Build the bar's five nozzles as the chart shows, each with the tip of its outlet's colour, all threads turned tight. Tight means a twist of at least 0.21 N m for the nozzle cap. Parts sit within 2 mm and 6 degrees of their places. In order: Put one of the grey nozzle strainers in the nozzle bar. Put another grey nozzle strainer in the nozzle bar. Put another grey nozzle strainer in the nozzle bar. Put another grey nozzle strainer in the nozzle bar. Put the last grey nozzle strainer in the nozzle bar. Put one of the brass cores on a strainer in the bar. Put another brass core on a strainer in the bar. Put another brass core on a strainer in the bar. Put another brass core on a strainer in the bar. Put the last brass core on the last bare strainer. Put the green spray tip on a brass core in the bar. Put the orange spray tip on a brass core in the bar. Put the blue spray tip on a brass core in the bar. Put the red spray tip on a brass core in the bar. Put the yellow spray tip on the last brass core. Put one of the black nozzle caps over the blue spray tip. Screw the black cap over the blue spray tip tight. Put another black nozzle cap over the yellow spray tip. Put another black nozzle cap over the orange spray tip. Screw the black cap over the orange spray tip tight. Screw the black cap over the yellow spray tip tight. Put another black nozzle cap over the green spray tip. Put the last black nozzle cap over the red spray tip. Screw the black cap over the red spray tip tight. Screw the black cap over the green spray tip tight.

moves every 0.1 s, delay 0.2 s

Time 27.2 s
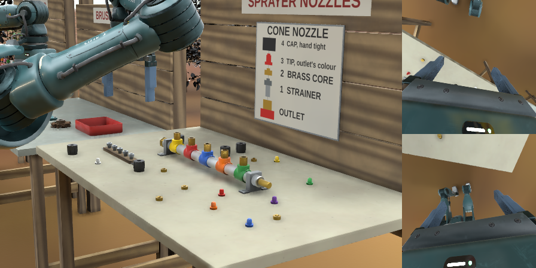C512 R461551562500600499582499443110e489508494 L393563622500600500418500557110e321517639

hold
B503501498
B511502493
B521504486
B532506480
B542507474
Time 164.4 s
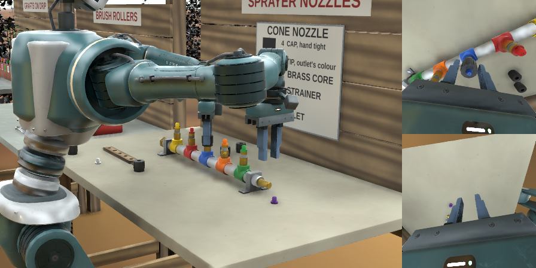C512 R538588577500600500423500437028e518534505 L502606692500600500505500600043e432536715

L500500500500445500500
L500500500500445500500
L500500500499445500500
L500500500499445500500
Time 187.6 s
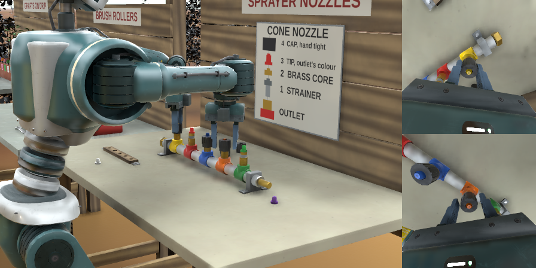C512 R515604671500600500599500485048e520543596 L476605731500600500523500597032e404532724

R500500501500500500460 L500501500500554500500e500500500
R500500500500504500465 L500501500500555500500
R500501500500523500500 L500501500501556500500
R500501500500544500500 L500501500501555500500
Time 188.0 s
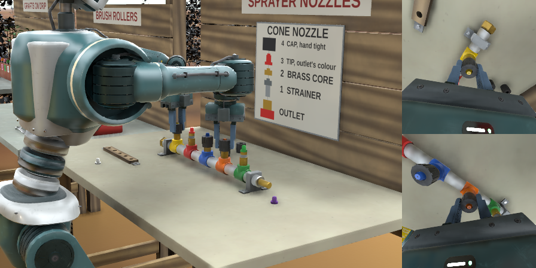C512 R515604671500600500599500485033e519543596 L476605731500600500569500572032e404532724

R500501500500553500500 L500501500500555500500
R500501500500555501500e500497501 L501501500501555500500
R500501500500555501500 L501501501501555500500
R500501500500555501500 L501501501500556500500e500500500
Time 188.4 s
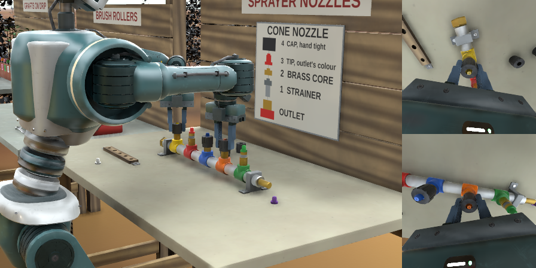C512 R515604671500600500577500437032e520543596 L476605731500600500600500498032e404534725

R500501501500555501500 L501501500500556500500
R500501501500555501500 L501501500501555500500
R500501501501555501500 L501501500501555500500
R500501501501555501500 L502501500501555500500
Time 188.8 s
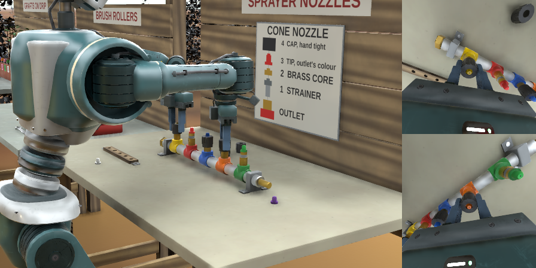C512 R515605671500600500506500400032e519542597 L476605731500600500566500425032e404534725

R500501501501555501500 L502501500501555500500e501500500
R500501501501555501500 L502501500501555499500
R500501502501555501500 L502501500501555499500
R500501502501555501500 L502501500501555500500
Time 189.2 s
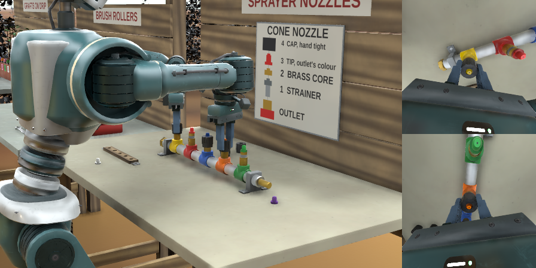C512 R515605671500600500431500428032e520542596 L476605731500600500490500400032e404535725

R500501502501555500500 L502501499501555500500e501498499
R500501502501555500500e500500500 L502501499501555499500
R501501502501555501500 L502501499500556499500
R501501502501555500500 L501501499500556499500
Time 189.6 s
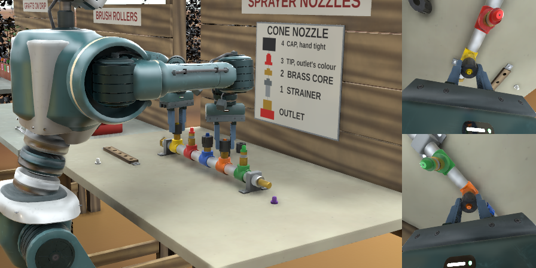C512 R515605671501600499400501501032e519542597 L476605732500600500421500439032e404535725

R501501502501555500500 L501501499501555499500
R501501502501556500500 L501501499500555499500
R501501501501555500500 L501501499500555500500
R501501501501555500500 L501501499500555500500
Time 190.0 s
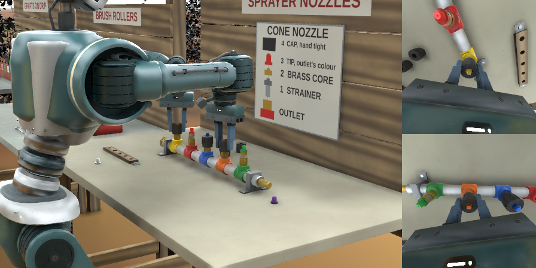C512 R515605671500600499433501574032e519541597 L476605732500600500401500517032e404536725

R501501501501556500500 L501501499500556499500
R501501501501556500500 L500501499500552500500e499499500
R501501501501555500500 L500501499500532500500
R501501501501555500500 L500501499500512500500
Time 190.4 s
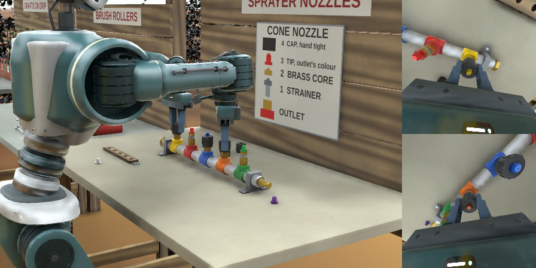C512 R515605671500600499509501600032e519541597 L476605731500600500446500584032e403537725

R501501501501555500500
R501501501501551500500
R501501501501532500500
hold
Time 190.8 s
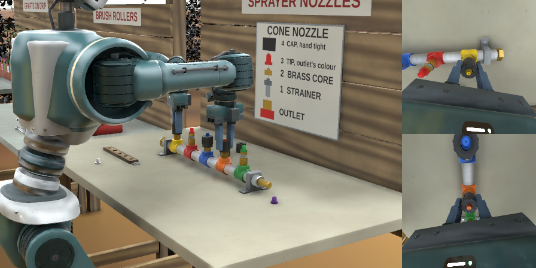C512 R515605671500600499579501561032e519540597 L476605731500600500472500596032e403536725

R501501500501502500500
hold
hold
R501501500500500500511 L500501499500499500511
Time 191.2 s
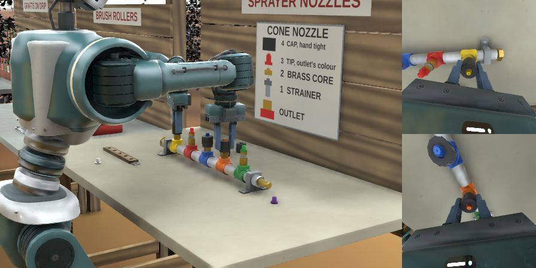C512 R515605671500600499593500536032e519540597 L476605731500600500472500596032e403536725

R501500500500496500500 L500500499500495500500
R501500500501477500500 L500500500500477500500
R500500500501456500500 L500499501500457499500
R499500500500446499500 L500499501500447499500
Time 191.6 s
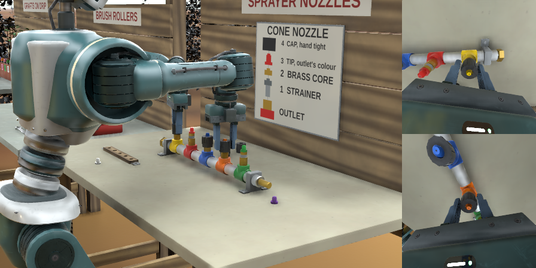C512 R515605671500600499593501538042e519540597 L476606731500600500470500595043e404537725

R499500501500445499500 L500500500500445500500
R500500501500445500500 L500500500499445500500e502497500
R501500500500445500500 L501500500499445500500
R500500500500445500500 L500500500500445500500
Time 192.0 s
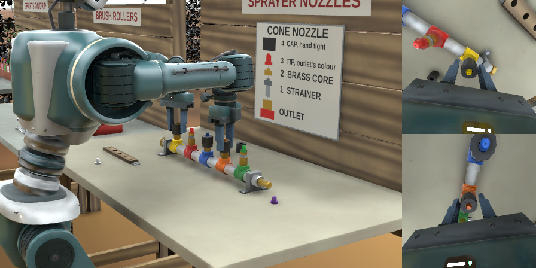C512 R515605671500600500544500590043e519541597 L476605731500600500415500552043e403537725

R500501500500445500500 L500501500500445500500
R500500500501446499500 L500500500500445500500e501496499
R500500500501445499500 L500500500500445500500
R500499499500445500500 L500499500500445499500
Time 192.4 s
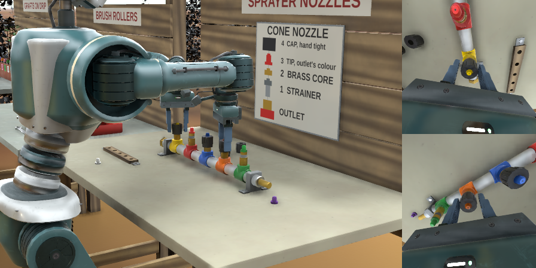C512 R515605671500600499464500593043e519541597 L476605731500600500404500473043e403536725

R500499500500445500500 L500499500500445499500
R500501500500445499500 L500501500499445500500
R500501500500445499500 L500501500499445500500
R500500500500445500500 L500500500500445500500e501497500
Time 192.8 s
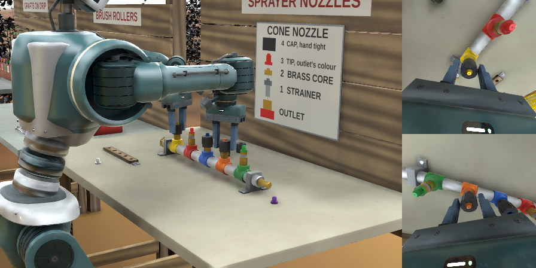C512 R515605671500600500407500537043e520542596 L476605731500600500455501411043e403535725

R500500500500445500500 L500499500500445500500
R500500501500445500500 L500500500500445500500
R500501500500445500500 L500501500500445500500e501496499
R500500500500445500500 L500500500500445500500
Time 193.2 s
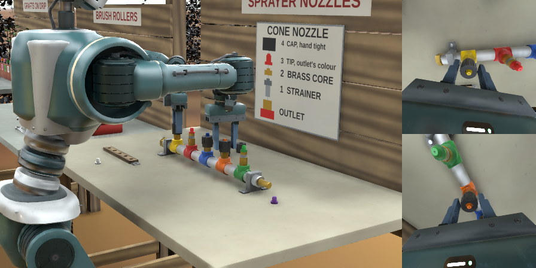C512 R515605671500600500410500457043e520542596 L476605731500600500534500406043e404534725

R500499500500445499500 L500499500500445500500
R500499500500445499500 L500499500499445500500
R499500500500445500500 L500500500499445500500
R500500500500446500500 L500501500500445500500
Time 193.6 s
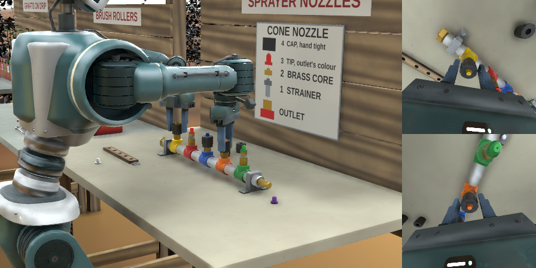C512 R515605671500600500470500405043e520543596 L476605731500600500592500461043e404534724

R500500500500445500500 L500500500500445500500e501497500
R500500500500445500500 L500500500500445500500
R500501500500445500500 L500500500500445500500
R500501500500445499500 L500501500500445500500
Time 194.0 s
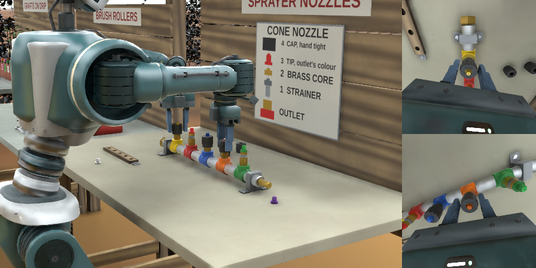C512 R515605671500600500549500413043e520543596 L476605731500600500591500542043e404533724

R500500500500449499500 L500500500500449500500e501495499
R500500500500468500500 L500500500500468500500
R500500500500489500500 L500499500500489500500
R500500500500498500500
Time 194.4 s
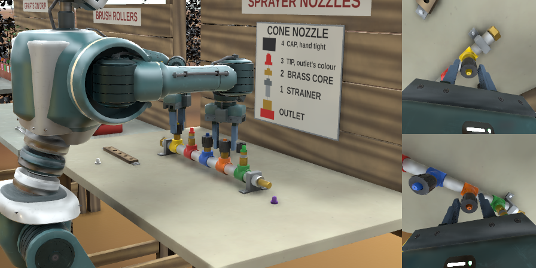C512 R515605671500600500597500475043e519543596 L476606731500600500533500594043e404532724

L500500500
hold
R500500500500501500460 L500500500500500500460
R500500500500501500460 L500500500500500500460
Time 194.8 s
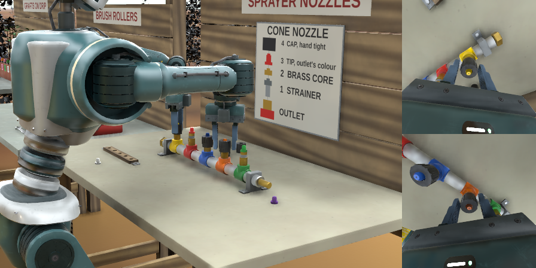C512 R515605671500600500599500485043e519543596 L476605731500600500524500597043e405532724

R500500500500500500460 L500500500500500500460
R500500500500500500466
hold
hold
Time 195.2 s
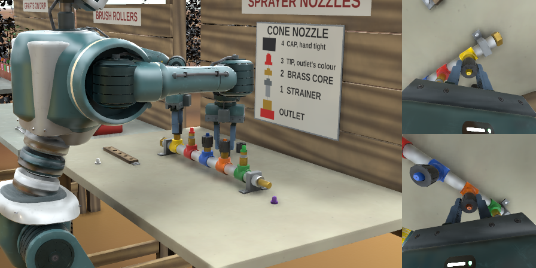C512 R515605671500600500599500485033e519543596 L476605731500600500523500597032e405532724

R500500500500503500500 L500500500500504500500
R500500500500522500500 L500500500500523500500
R500500500500543500500 L500500500500543500500
R500500500500553500500 L500500500500553500500
R500500500500555501500 L500500500500555500500
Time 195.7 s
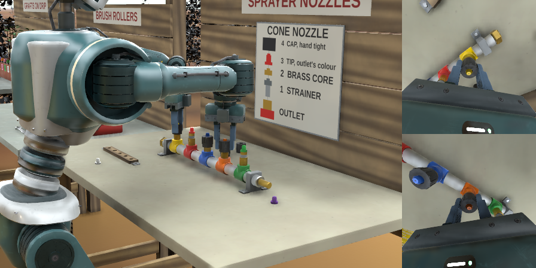C512 R515605671500600500596500471032e519543596 L476605731500600500537500593032e404532724

R500500500500555501500 L500500500500555500500
R500500500500555500500 L500500500500555500500e501500500
R500500500500555501500 L501500500500555500500
R500500501500555501500 L501500501501555500500
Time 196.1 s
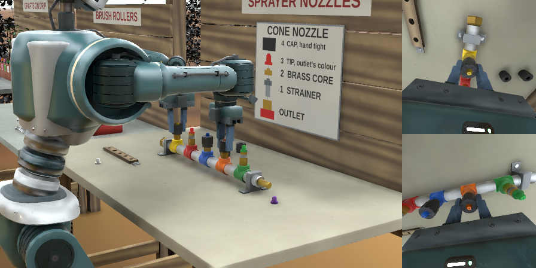C512 R515605671500600500546500411032e520543596 L476606731500600500593500538032e404534725

R500500501500555500500e500495499 L501500501501555500500
R499500501501555501500 L501500501501555500500e500500500
R500500501501555501500 L501500500501555500500
R500500501500555500500 L501500500501555500500
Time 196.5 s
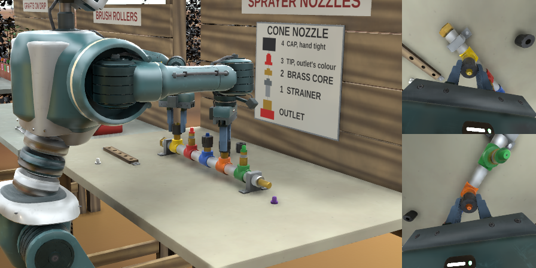C512 R515605671500600500466500406032e519543596 L476606731500600500591500458032e404534725

R500500502500556500500 L502500500501555500500
R500500502501556501500 L502500500501555500500
R500500502501555500500 L502500500501555500500e500500500
R500500502501555500500 L502500500501555500500
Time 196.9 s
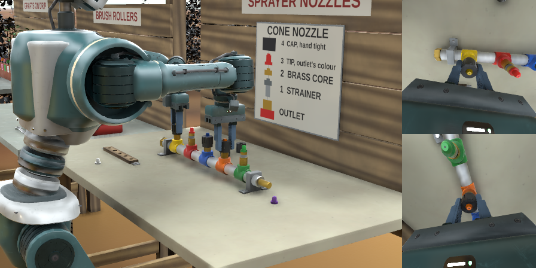C512 R515605671500600499408500461032e519541597 L476606731500600500531500405032e404535725

R501500502501555501500 L502500500501556499500
R501500502501555500500 L502500499501555499500e500500500
R501500502501555500500 L502500499501555499500
R501500502501555500500 L502500499501556499500
